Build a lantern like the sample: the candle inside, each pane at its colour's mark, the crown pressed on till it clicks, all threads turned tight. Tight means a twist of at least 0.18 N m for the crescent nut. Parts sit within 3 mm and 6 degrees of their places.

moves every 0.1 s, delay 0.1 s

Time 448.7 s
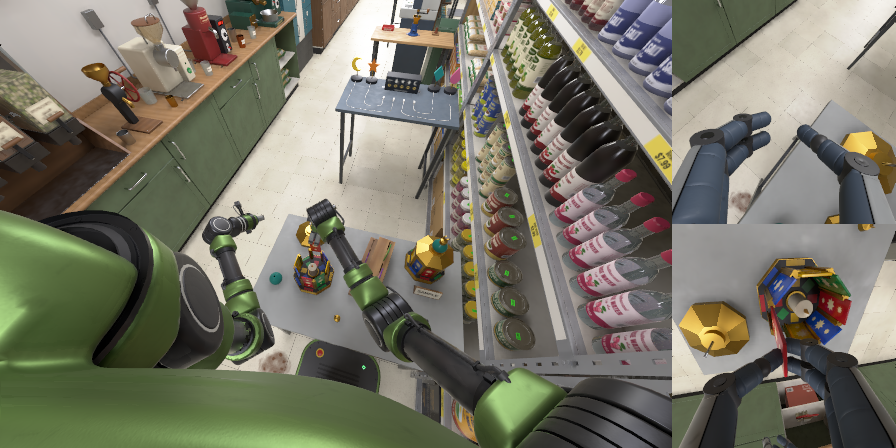C557 R478696356476596486485482403000t500493643i512506646m488506646e532643272 L409699379479578558593498536027t500523646i512478647m488479647e446657265

R501506498
R501515498
R501530498
R501541499
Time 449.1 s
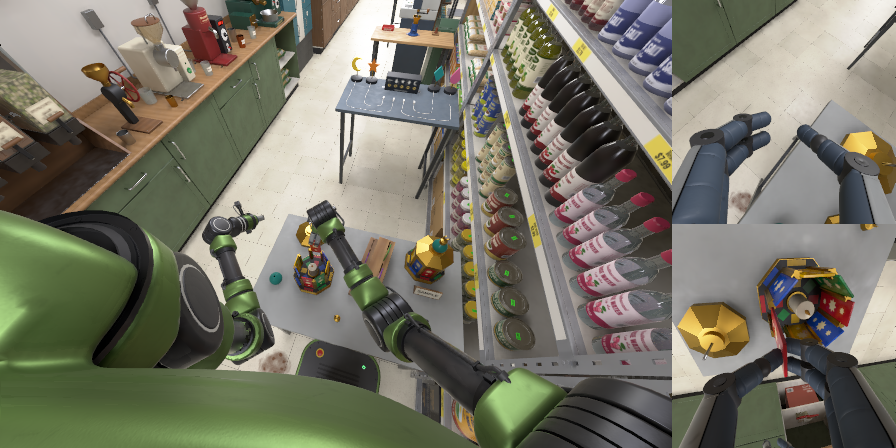C557 R478700356476596486485482403000t500493643i512506646m488506646e532643272 L409699379479578558593498536027t500523646i512478647m488479647e446657265

R501546499
R501545499t500533476i500466477m500465475
R501535498
R501524498
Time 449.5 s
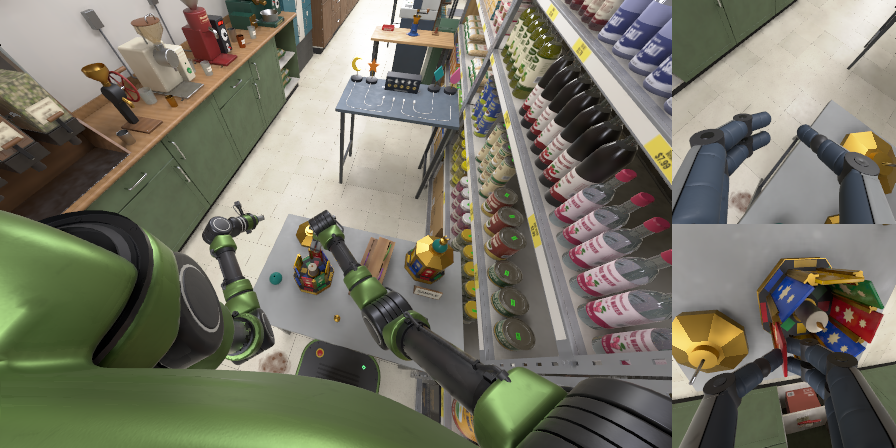C557 R478714356476596486485482403000t500492643i512506646m488506646e531642273 L409699379479579558593498536027t500523646i512478647m488479647e446657265

R501513498
hold
hold
hold
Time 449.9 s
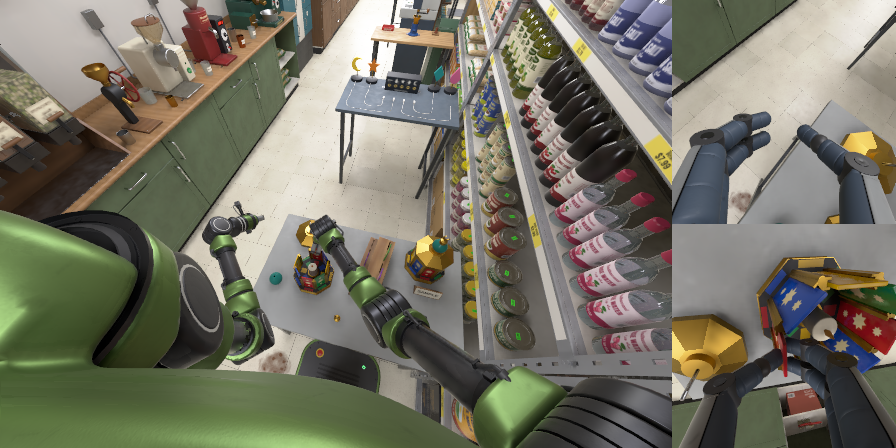C557 R478718356476596486485482403000t500492643i512506646m488506646e531641274 L409699379479578558593498536027t500523646i512478647m488479647e446657265

hold
R501501499t500526484i500473484m500473483 L508499499501505501500
R501502499t500510496i500490496m500490496 L516500501502512501500
Rt500499500i500501500m500501500 L531501502503522502500
R501499499t500498500i500502500m500502500 L542502505505531504500
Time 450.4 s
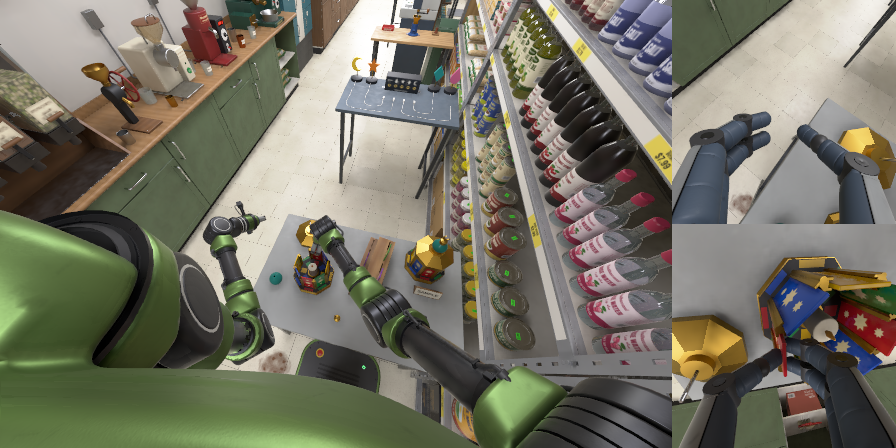C557 R478718356476596486485482403000t500491644i512507646m488507647e531641274 L412700380484577561596498527027t500523646i512478647m488479647e446657265

R502494498t500497499i500503499m500503499 L551502506505538505500
R505488496501501500500t500497499i500503499m500503499 L554502507505540506500
R515481489503505501500t500486501i500514500m500515500 L555501507505540507500
R529477480506509501500t500478502i500522501m500522501 L554501506504539509500
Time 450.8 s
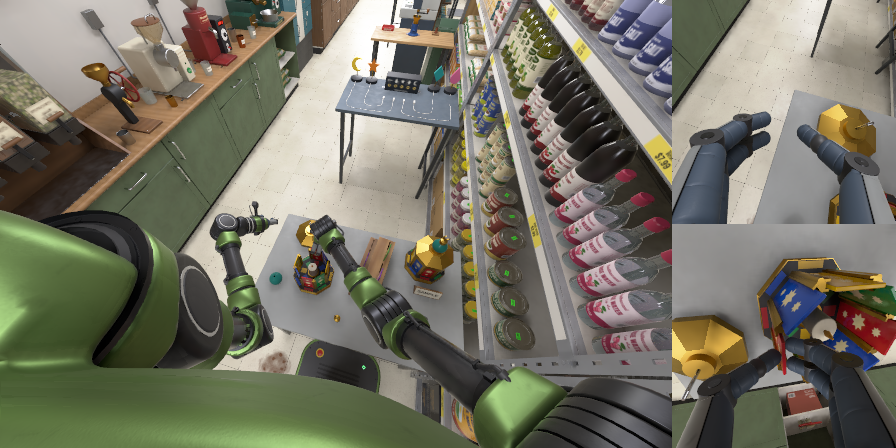C557 R479716356476596487484483403010t500485643i512513646m488512646e532643271 L429701383506574567599504487027t500523646i512478647m488479647e445657269

R546478468509515502500t500473502i500526501m500527501 L553501506504538510500
R559481458511519502500t500483501m500519500 L553501506504537511500
R567484452513522502500i500511500 L553501506504537512500
R571486450514523502500t500497500 L554501507503536514500
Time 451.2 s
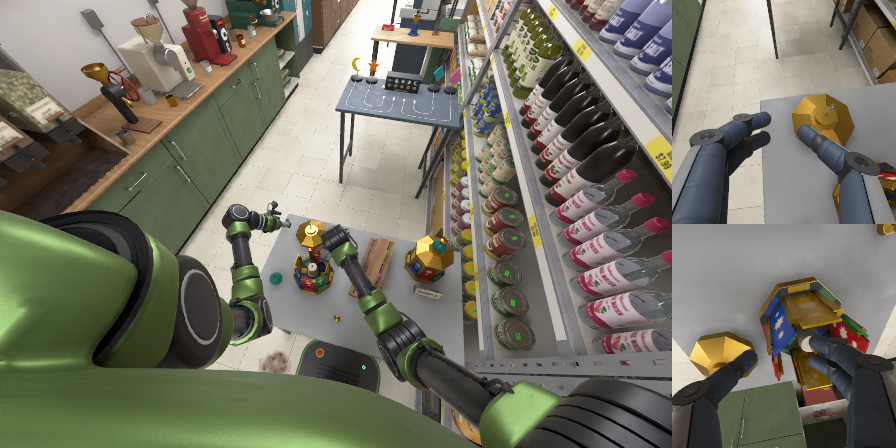C557 R494710346473596502467493406059t500461645i512537647m488537647e545654252 L445701385524573564585517450027t500523646i512478647m488479647e445655276

R572487450514523501500 L555501508503536515500
R572487450514524500500 L556502508503537517500
R572487450514524499500 L558502509503538519500
R572488450514525498500 L561501509504538520500
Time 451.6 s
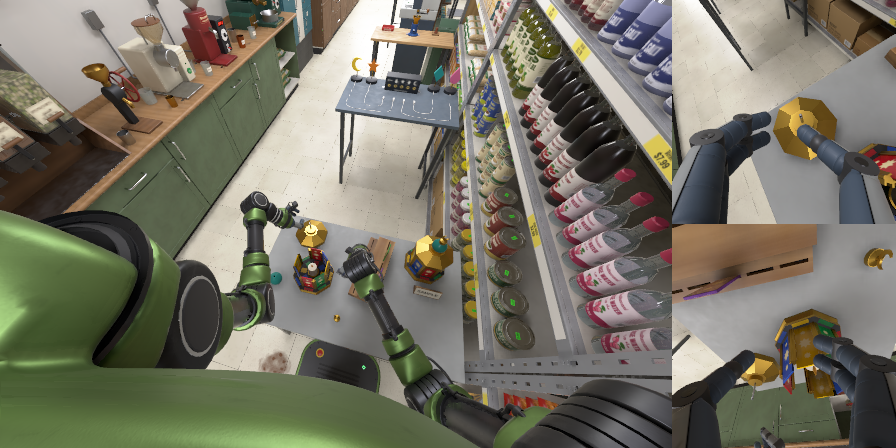C557 R516706332475594523445505417062t500460645i512539647m488539647e558658227 L462702388534576555556531423027t500523646i512478647m488479647e446653285

R572488450514525498500 L564501508504539522500
R571488450514525497500 L566501506504540524500
R570488451513524496500 L568501501504541525500
R566488454512523496500 L568502494504541526500
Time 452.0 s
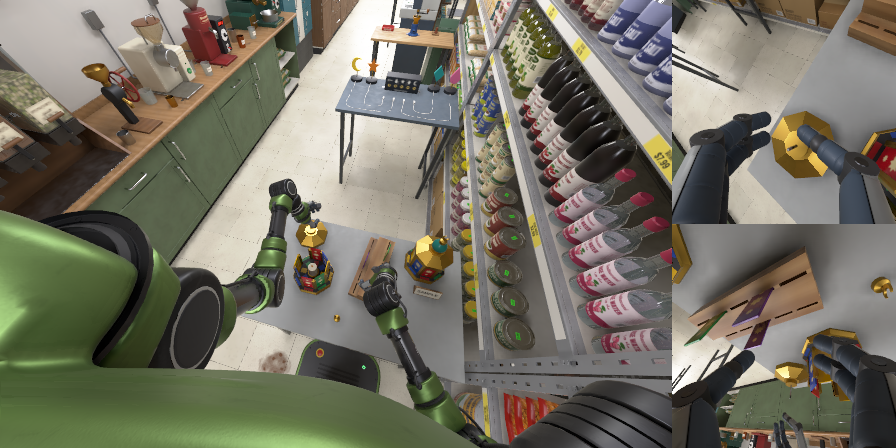C557 R538702318485590542426518435062t500460645i512539647m488539647e568654204 L481703391536583544510543410027t500523646i512478647m488479647e453649296

R554490462510520496500 L567502485504541527500
R541493471508515497500 L566502476504542527500
R524495482505510498500 L564502471504542527500
R512498490 L563502468504543526500
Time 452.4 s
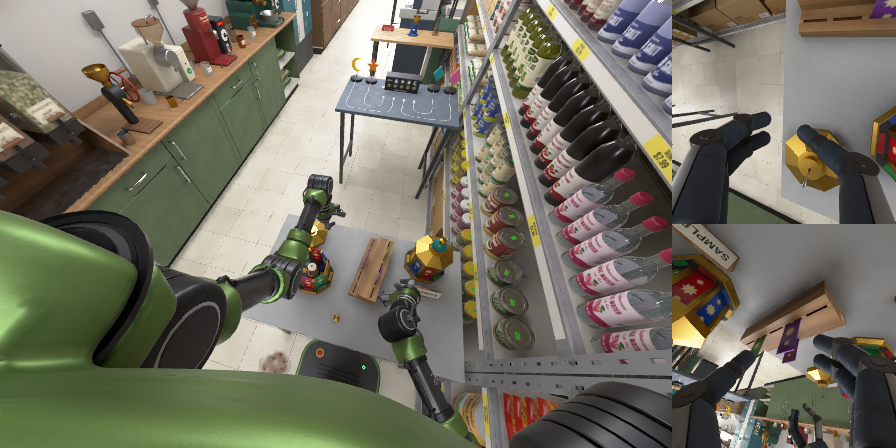C557 R553700309496586552416525452062t500460645i512539647m488539647e572649191 L502704385528590532459542419027t500523646i512478647m488479647e465646300

R504499496501502499500 L561502467504542525500
L560502467504542524500
L559502467504542522500
L558502468504543521500
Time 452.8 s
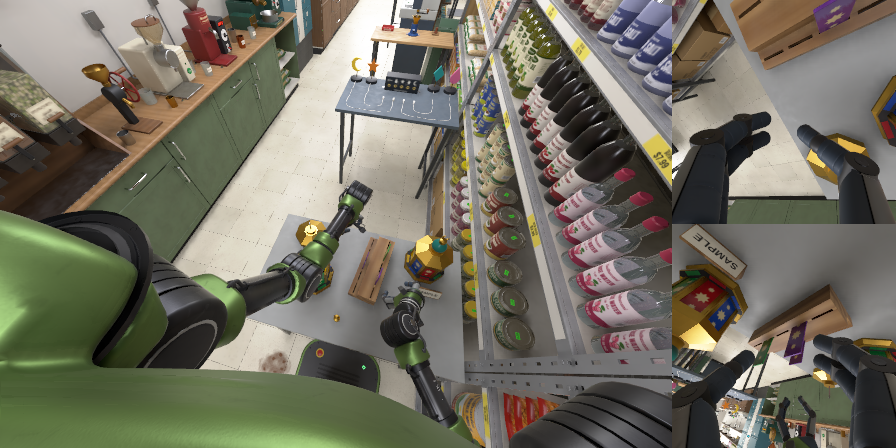C557 R554700308498585552415526454062t500460645i512539647m488539647e572648190 L520706376516595526419528448027t500523646i512478647m488479647e478643298

L557502468503543519500
L557502468502543518500
L556503468502543516500
L555503469501543515500
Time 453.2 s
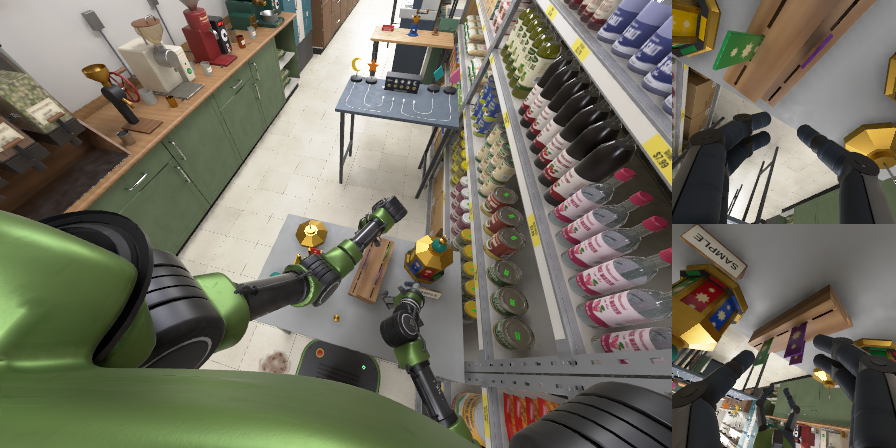C557 R554700308498585552415527454062t500460645i512539647m488539647e572648191 L538707367508597523401510491027t500523646i512478647m488479647e489640295

L551505471501541513500
L545507474500537511500
L533509481500528507500
L520509487499518504500
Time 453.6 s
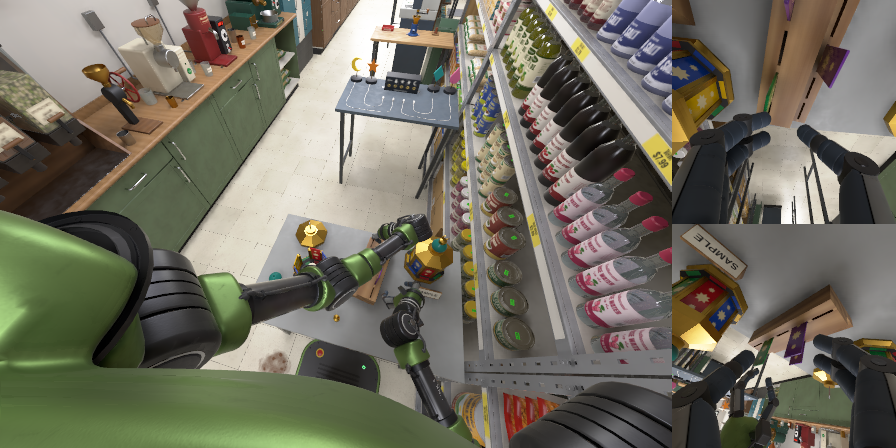C557 R554700308498585552415526454062t500460645i512539647m488539647e572649191 L553709359504598520405497531027t500523646i512478647m488479647e499636292

L510507494
L503504497
hold
hold
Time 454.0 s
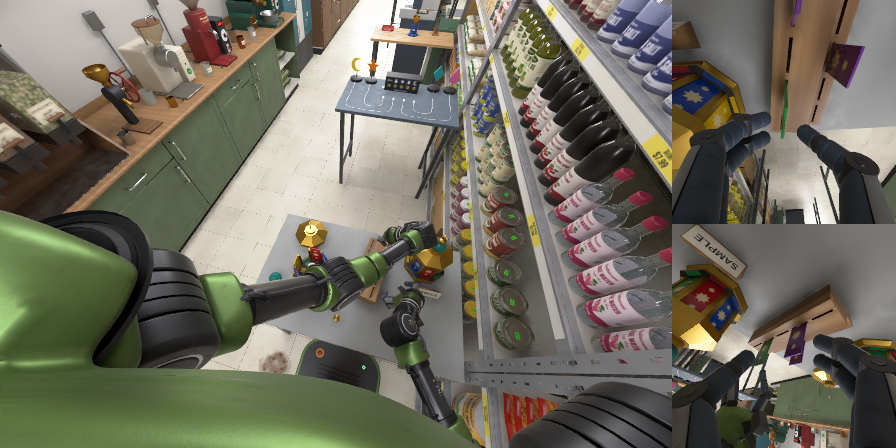C557 R554700308498585552415526454062t500460645i512539647m488539647e572649191 L556711357504598519408496539027t500523646i512478647m488479647e501635292

hold
hold
hold
R498499499 L497499500
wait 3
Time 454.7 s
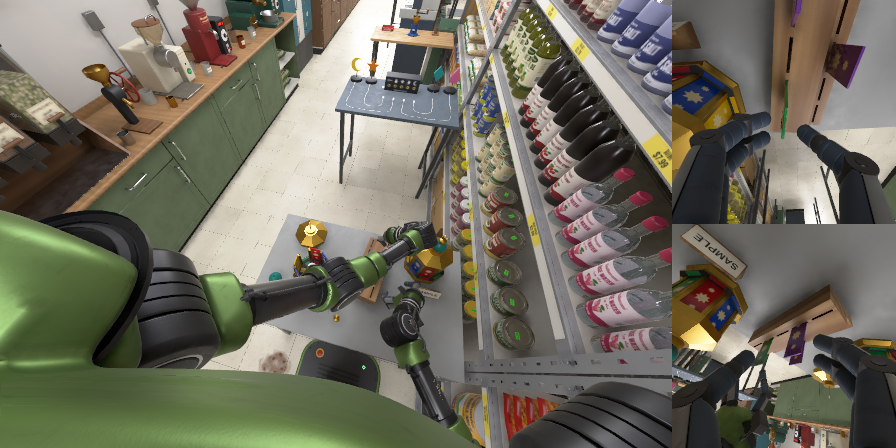C557 R554700308498585552415526454062t500460645i512539647m488539647e572649191 L555711357504598519408497539027t500523646i512478647m488479647e500635292

hold
L499505499t500495500i500504500m500504500
L499511499i500505500m500505500
L499514499t500495500i500505500m500505500
